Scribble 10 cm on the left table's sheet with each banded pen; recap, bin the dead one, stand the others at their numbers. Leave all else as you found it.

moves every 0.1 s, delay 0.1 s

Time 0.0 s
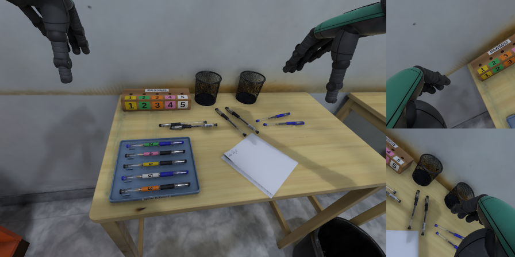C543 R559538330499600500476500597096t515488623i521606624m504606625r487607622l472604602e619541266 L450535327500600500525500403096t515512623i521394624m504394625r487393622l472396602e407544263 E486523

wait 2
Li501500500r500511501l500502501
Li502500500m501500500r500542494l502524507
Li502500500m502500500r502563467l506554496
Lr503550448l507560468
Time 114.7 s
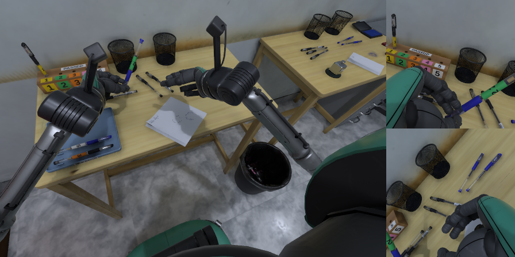C556 R489585342412545514535543583020t515529624i523564625m506564625r490540566l478539560e587591273 L455587341540568562579509440006t515464624i523444625m507443626r490457556l478458551e416591228 E476546

L471485503502503533500
L472485504502504533500
L472486505501505533500
L472487507501506532500
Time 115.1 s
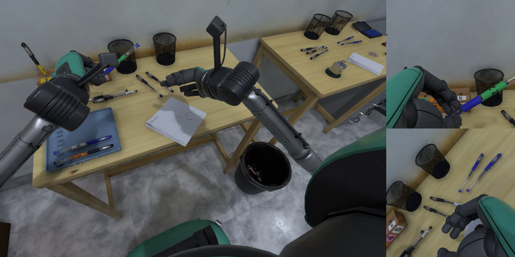C556 R489585342412545514535542583020t515529624i523564625m506564625r490540566l478539560e587591273 L441581343507578562563545437006t514464624i523444625m507443626r490457556l478458551e406583231 E476546

L472489508501508532500e477477497
L472491509500510531500
L472492511499511531500
L473493513498512530500
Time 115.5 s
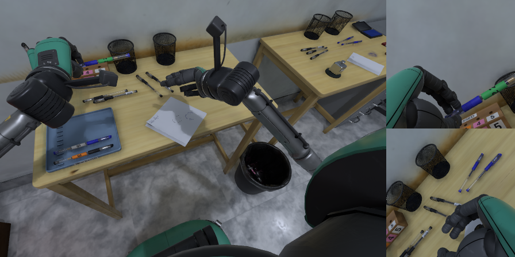C556 R489585342412545514535542583020t515529624i523564625m506564625r490540566l478539560e587592273 L428576346478574563529567432006t514464624i523444625m507443626r490457556l478458551e397574230 E476546

L474493515498514530500t502490497i500505498m499505497
L475495515497515529500
L475496516496516529500e484472498
L475497517495516528500
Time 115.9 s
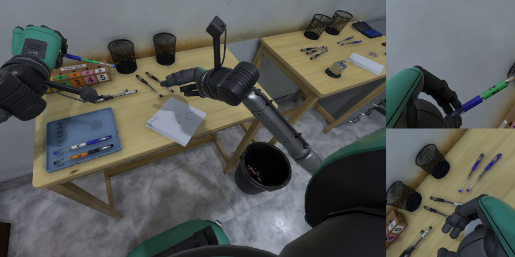C556 R489585342412545514535543583020t515529624i523564625m506564625r490540566l478539560e587592273 L417573352460563566485567427005t515464624i524444625m506444625r490457556l478458551e390565228 E476546

L475498518494517528500
L476498519493517528500
L476497519494517527500
L475498518494517527500
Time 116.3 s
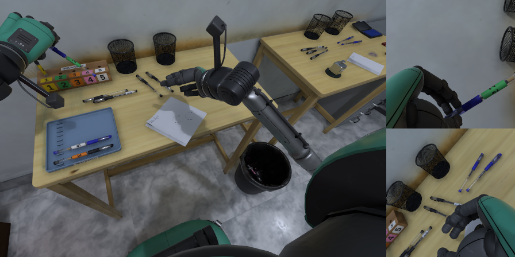C556 R489585342412545514535542583020t515529624i523564625m506564625r490540566l478539560e587592273 L406571360452551572444546430005t515464624i524444625m506444625r490457556l478458551e386552230 E476546

L475499518494516526500
L476499521494514524500
L477502524495512520500
L479503527496510517500
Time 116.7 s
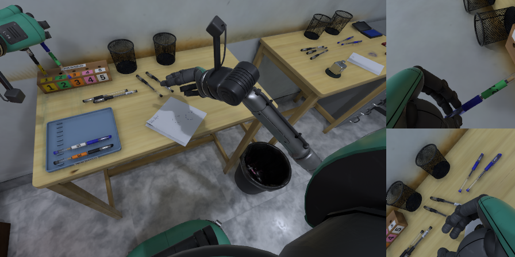C556 R489585342412545514535542583020t515529624i523564625m506564625r490540566l478539560e587592273 L396571368452539579419514443005t515464624i524444625m506444625r490457556l478458551e386535237 E476546

L484505527497507512500
L489505524498504508500
L494504514
L498501505500501501500
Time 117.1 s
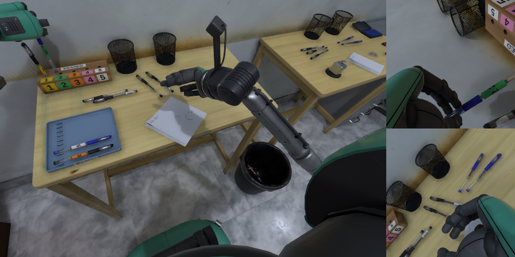C556 R489585342412545514535543583020t515529624i523564625m506564625r490540566l478539560e587592273 L389572379454533582412495453005t515464624i524444625m506444625r490457556l478458551e393528249 E476546

L500500500
hold
hold
hold
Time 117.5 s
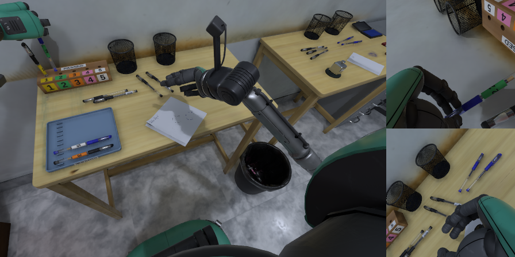C556 R489585342412545514535542583020t515529624i523564625m506564625r490540566l478539560e587592273 L388572381454533583412494453005t515464624i524444625m506444625r490457556l478458551e395529251 E476546

L503505499502499499500
L503509498504498498500
L501510498504499499500
L499506500
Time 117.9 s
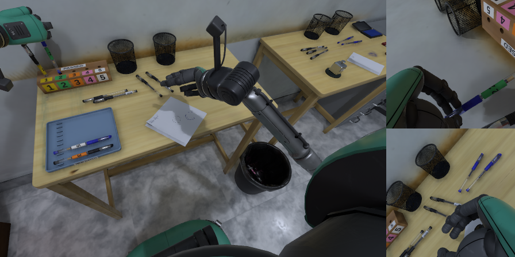C556 R489585342412545514535543583020t515529624i523564625m506564625r490540566l478539560e587591273 L389575380453531583412498452005t515464624i524444625m506444625r490457556l478458551e394533250 E476546

L498504503
L499503506
L501503503502500501500
L502501497505500502500
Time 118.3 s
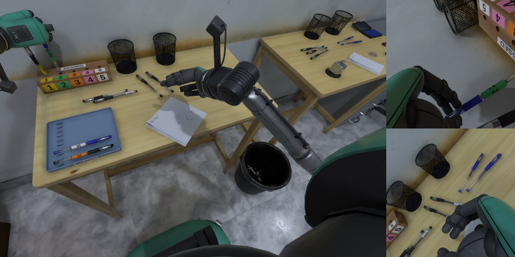C556 R489585342412545514535542583020t515529624i523564625m506564625r490540566l478539560e587592273 L388577382454530583412498452005t515464624i524444625m506444625r490457556l478458551e394536250 E476546

hold
L499499498502500501500
L501499500
hold
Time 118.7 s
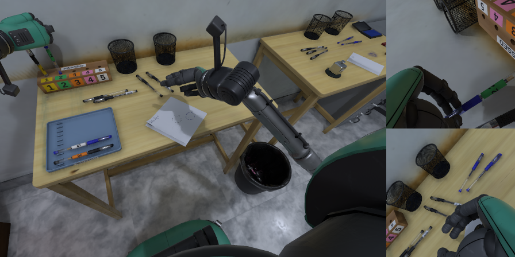C556 R489585342412545514535542583020t515529624i523564625m506564625r490540566l478539560e587592273 L388577381453525584412498452005t515464624i524444625m506444625r490457556l478458551e393541248 E476546

L502500499501500500500
L506502492506500502500
L510503485512501505500
L509505479517500507500
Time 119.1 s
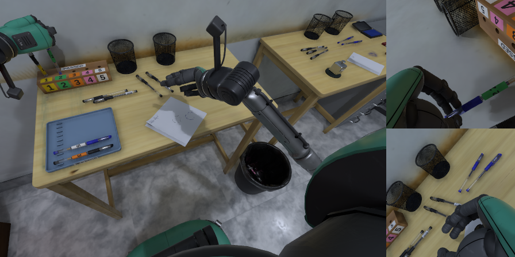C556 R489585342412545514535543583020t515529624i523564625m506564625r490540566l478539560e587591273 L390577379453520586412499452006t515464624i524444625m506443625r490457556l478458551e392544246 E476546

L505507479517499507500
L500511485512498505500
L499512493
L500512498
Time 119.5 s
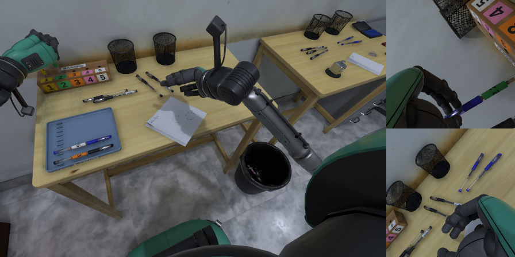C556 R489585342412545514535543583020t515529624i523564625m506564625r490540566l478539560e587592273 L392580372451500587413501451006t515464624i524444625m506443625r490457556l478458551e395567235 E476546

L500510500
L500506500m500504499
hold
hold
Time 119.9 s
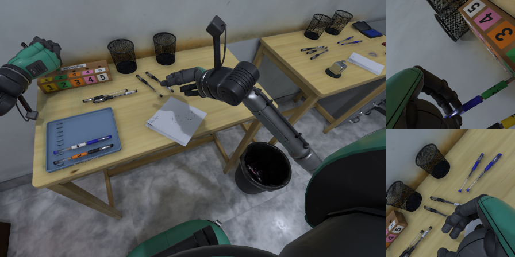C556 R489585342412545514535542583020t515529624i523564625m506564625r490540566l478539560e587591273 L392584372451499587413501451006t515464624i524444625m506443625r490457556l478458551e398571235 E476546

R493501496502496495500t500502500i500498500m500499500 Lt501492498i499504499m500503499
R485502492504492491500t500503500i500499500 L501499499t500497499i500501499m500501499
R477502489505488486500t500507499i500497499m500496499r500500498l501500498 L504496490500500499500t500501500i500499500m500499500
R471502486506485483500t499500500i500499500m500499500r500500501l501500500 L508492480500499496500t500501500i500499500m500499500
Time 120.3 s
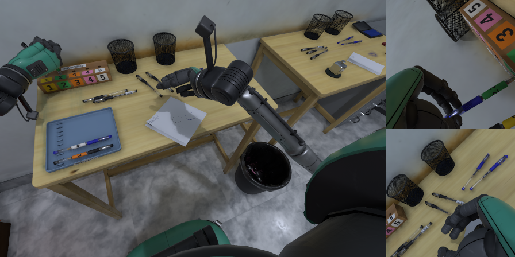C556 R485586340415552510532537587017t515531624i523563625m506563625r490540566l478539560e586591276 L392584371451499587413501451007t515465624i524443625m506443625r490457556l478458551e398571235 E476546

R468502484508483481500t500503499i500498499m500498499r500500499l500500499 L510487471500496487500t500502500i500498500m500498500
R468503483508483481500t500498501i500501501m500501501r500500501l500500501 L509484468501492477500t500505500i500495500m500494500r500501502l500501502
R468503483507483481500 L502485471502490472500t500507500i500492500m500492500r500503504l500501503
R467503483507483481500t500498501 L494489476502489470500r500502506l501502505
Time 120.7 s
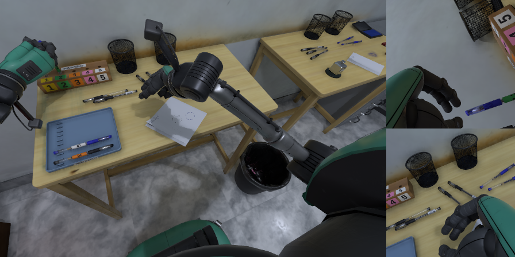C556 R473588333431572498518520596014t515533624i523562625m506562625r490540565l479539559e576589288 L396579360446511584419521445014t515468624i524439625m506438625r490458557l478458552e397576224 E476546

R467504484507483481500 L489491479502489469500r500501504l501501503
R467504483507483482500 L488492480502489469500l500500502
R467504483507483482500e464487521 L488492480502489469500r500500502l500500502
R467505483508483482500 L488492480502489469500r500500502
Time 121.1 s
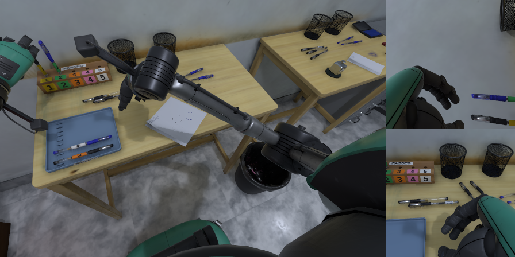C556 R460591325454589491497508600016t515532625i523563626m506562626r490540566l479539560e561586297 L392576350444533576445553436023t515472624i524434625m506434625r490460562l478460556e405587216 E476546

R468507483507484482500 L487492480502489469500r500500502l500500502
R468510483507484483500 L487493480502489469500r500500502l500500501
R468516484506485485500 L487493481502488469500r500500502
R469522484506487486500 L488494481502488469500l501501501
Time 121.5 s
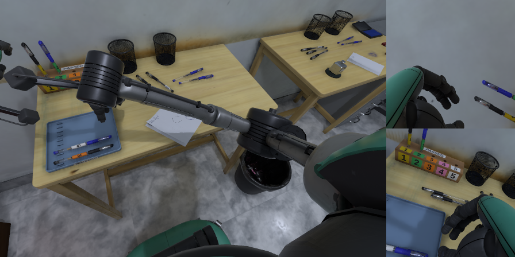C556 R448595319480598494474501597016t515532625i523563626m506562626r490540566l479539560e545580303 L387574342453554569483572432024t515473624i524434625m506434625r490460565l478460558e416595214 E476546

R469529484505488487500 L488495482503488470500
R471533486505489489500 L489496483503488470500e523507508
R480531491503493493500 L489498484504487470500e510503504
R491523496 L489499484504486470500e500500500
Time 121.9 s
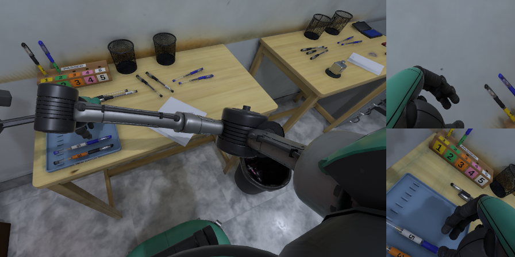C556 R437607313500600499459501591016t515532625i523563626m506562626r490540566l479539560e531578302 L383573334469569566527573437024t515473624i524434625m506434625r490460566l479461559e427600217 E476546

R498513499500499500500 L491501485504486470500e496499498
L491501486505486471500e499499501
L491502487505485472500e500499501
L491504487505484472500e497499500
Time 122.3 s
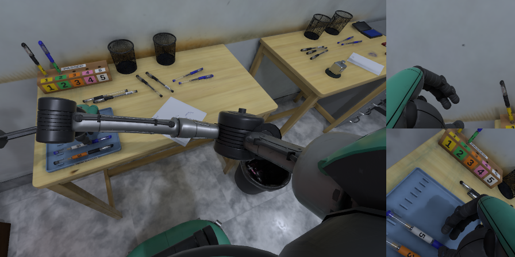C556 R435612313501600499457501590016t515532625i523563626m506562626r490540566l479539560e530579300 L379574328486573567567557451024t515473624i524434625m506434625r490460566l479461559e427600217 E476546

R500500500 L492504487505484472500e496498500
L492505487506485471500e498499502
L492504487506485472500e496498502
L493504488505486474500e499499505
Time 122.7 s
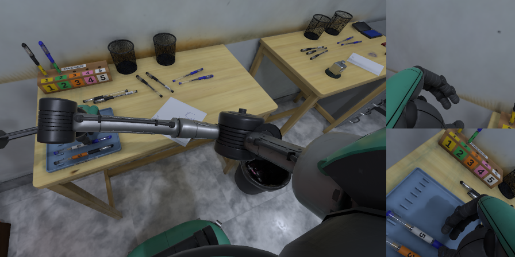C556 R435612313500600499457501590016t515532625i523563626m506562626r490540566l479539560e530579300 L377576322501570572593526473024t515473624i524434625m506434625r490460566l479461559e426599217 E476546

L494503490504488479500e498499504
L496502493502492484500e495498501
L498501496501496492500e494498499
Le497498499
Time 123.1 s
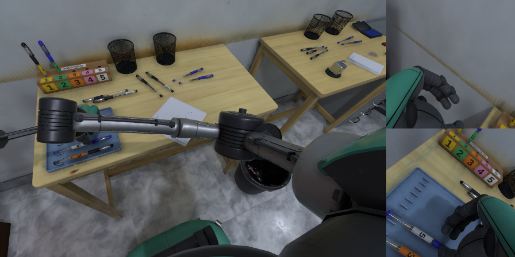C556 R435612313500600499457501590016t515532625i523563626m506562626r490540566l479539560e530579300 L375577319508564576599501489024t515473624i524434625m506434625r490460566l479461559e425599218 E476546

hold
L500500500500500500500
R500501499
R500506499500501500500
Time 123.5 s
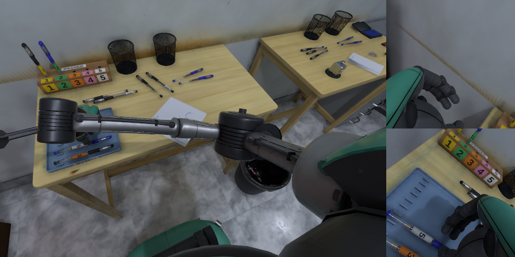C556 R435612313500600499457501590016t515532625i523563626m506562626r490540566l479539560e530579300 L375577319508564576599500489024t515473624i524434625m506434625r490460566l479461559e425599217 E476546

R501511499500502500500
R501514499500502500500
R500513500 L501499500
R500508500
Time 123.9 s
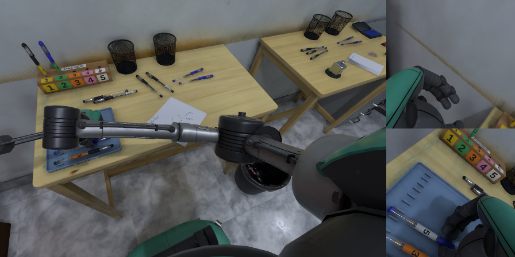C556 R436617312500600499459501591016t515532625i523563626m506562626r490540566l479539560e530581299 L375577319508564576599500489024t515473624i524434625m506434625r490460566l479461559e425599217 E476546

hold
Rm500501500
hold
Rt500503500i500496500m500497500
Rt500505500i500494500m500495500
Rt500506500i500493500m500495500
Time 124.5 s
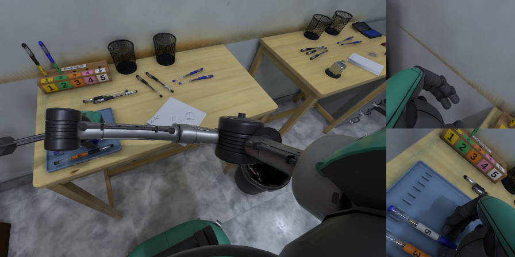C556 R435617312500600499459501591015t515532625i523562626m506562625r490540566l479539560e530581299 L375577319508564576599500489024t515473624i524434625m506434625r490460566l479461559e425599217 E476546

Rt500506500i500493500m500495500
Rt501507499i500493499m500495500
Rt501503499i500498499m500497500
Rt501508498i499496499m500499499r500500499l500500499
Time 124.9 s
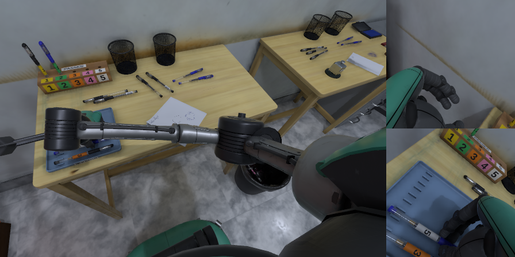C556 R435617312500600499459501591007t514533626i524555627m506556626r490540566l479539560e530581299 L375577319508564576599500489024t515473624i524434625m506434625r490460566l479461559e425599218 E476546

Ri499497499r500500498l500500498
R501503500r500500497l500500497
R501500500e500497503
R501494501
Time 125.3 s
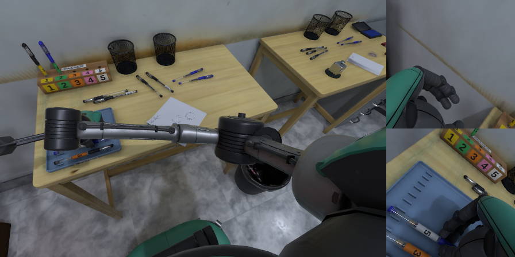C556 R435617312500600499459501591007t515534625i524556626m506556625r490540564l478539558e530581299 L375577319508564576599500489024t515473624i524434625m506434625r490460566l479461559e425599218 E476546

R501484501499503503500
R503475501498506507500t500506498i499495498m500498499r500501499l501501499 L502500500
R510472505497510511500 L511501501500502498500
R518474511496513515500 L523504502501503495500
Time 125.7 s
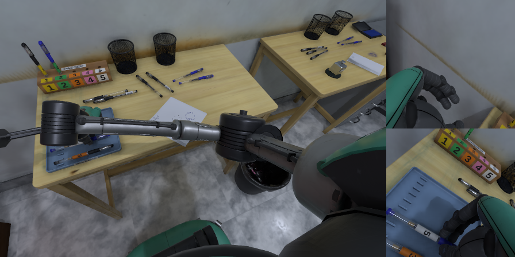C556 R436611312496600498463500593006t514535625i524555626m506557626r490540562l479540556e531580300 L375577319508564576599500489024t515473624i524434625m506434625r490460566l479461559e425599217 E476546

R524480516495515517500 L536507504502505492500e507504492
R527487517494516518500 L546509506503507490500e505504487
R528491517494516518500 L550510506503508490500e508505488
R528492518494515518500t502507498i500497499 L552510505503508489500e505504487
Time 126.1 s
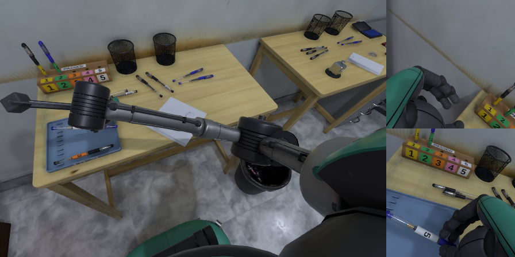C556 R444603318472596494483501599006t514534625i524555626m507557626r490541562l479540556e543584299 L389580320520561577598491483024t515473624i524434625m506434625r490460566l479461559e428600215 E476546

R529492518495515518500 L552511506502508489500e507504489
R529493518495516518500 L552511506502508489500e505502489
R528493517494516517500 L552510506503508489500e504502490
R528493517494515517500e532505486 L551511505503507489500e506503491
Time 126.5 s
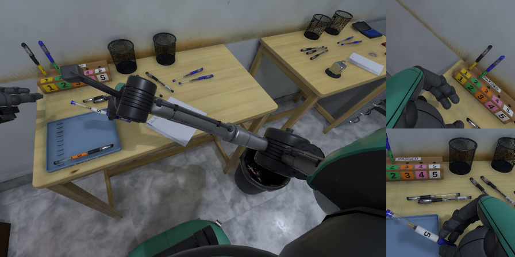C556 R454599325447585497505507600006t514535625i525555626m507557626r490541562l479540556e559588295 L411584323537553576593477471024t515473624i524434625m506434625r490460566l479461559e431602210 E476546

R527493516495515518500e532504485 L551511506503508489500e506502493
R527493517495515518500 L552511506503508489500e506502494
R527493517495516518500 L552511506503508489500e508502495
R527494516495516518500 L551511506503508489500e503501496
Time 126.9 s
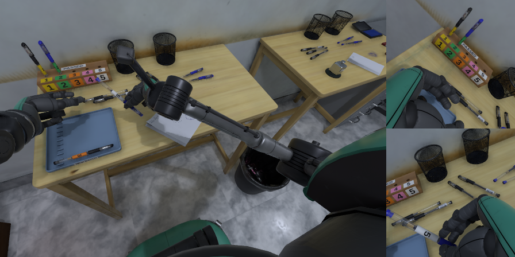C556 R465596333427568505523518595006t514535625i525555626m507557626r490541562l479540556e572590289 L433588326552543574585465461024t515473624i524434625m506434625r490460566l479461559e433603207 E476546

R527494516495515518500 L551510507503508489500e505501498
R526494516494515517500t503506499m499497499 L551511507502507490500e503500501
R522495513495513514500 L548511509502506491500e502500504
R517496510497510511500 L543511511502506492500e499499509
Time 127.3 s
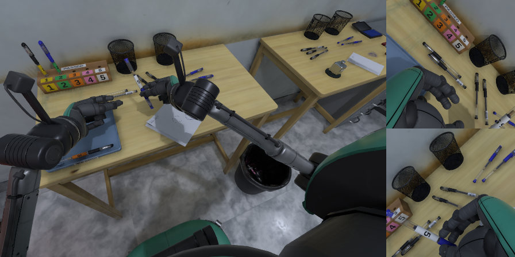C556 R475593340415549518537534586006t515535625i525555626m506557626r490541562l479540556e581591280 L455592329566531569574454450024t515473624i524434625m506434625r490460566l479461559e436603206 E476546

R509498506499505506500 L536509514e494498515
L529508517501502498500e491496520
L522507518e497497520
L518506516e501498518
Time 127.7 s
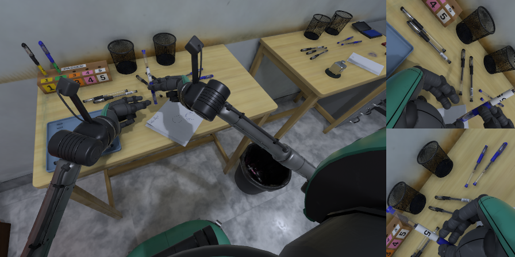C556 R480591343412540524541540582006t516534625i525555626m506556625r490541562l479540556e583592276 L471596335571525566567450445024t515473624i524434625m506434625r490460566l479461559e434602212 E476546

L511503509e500498512
hold
Rt500507498i498496499
hold
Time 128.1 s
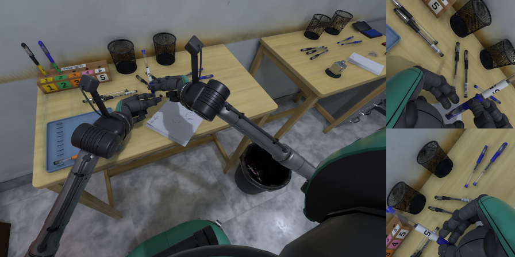C556 R480591343412541524541540582006t516534625i525555626m506556625r490541562l479540556e583592276 L476598339572524565567450445024t515473624i524434625m506434625r490460566l479461559e434602217 E476546

L500500500
hold
L500500500500499500500t500497500i500502500m500503500
L500500500501495502500t500495500i500504500m500505500e504501499
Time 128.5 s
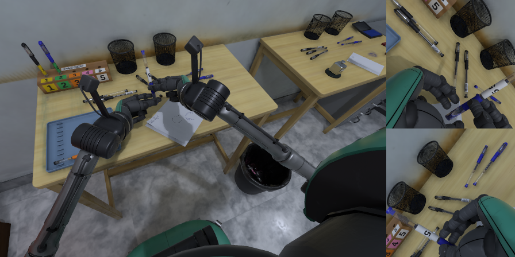C556 R480591343412541524541540582006t515535625i524555626m506556625r490541562l479540556e583592276 L476598339572524565567450445024t515473624i524434625m506434625r490460566l479461559e434602217 E476546

L501499500503490504500t500495500i500504500m500505500e506502499
L502499500503492504500t500495500i500505500m500505500
Lt500496500i500505500m500505500
Lt500496500i500505500m500505500
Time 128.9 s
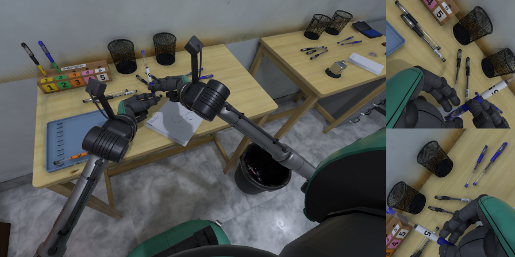C556 R480591343412541524541540582006t515535625i524555626m506556625r490541562l479540556e583592276 L476598339564525572574454450013t515467624i524439625m506440625r490460566l479461559e436602217 E476546

Lt500495500i500505500m500506500
Lt500500499i500505500m500501500
Lt500495498i499502499m500503498
Lt501487496i498504498m499505497r500500498l500500499
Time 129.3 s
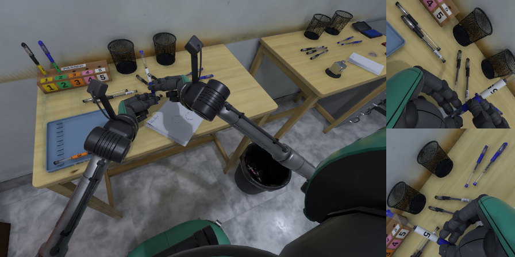C556 R480591343412541524541540582005t515535625i524555626m506556625r490541562l479540556e583592276 L476598339564525573574455451007t515466625i525443626m507444626r490460566l479461559e437602217 E476546

Lt502480494i498507497m499508496r500500497l500500497
Lt502480493i498508497m499509496l501500497
Li498509497r500500497
Rt501504499i500497499m500498499 Lr500500497l501499498
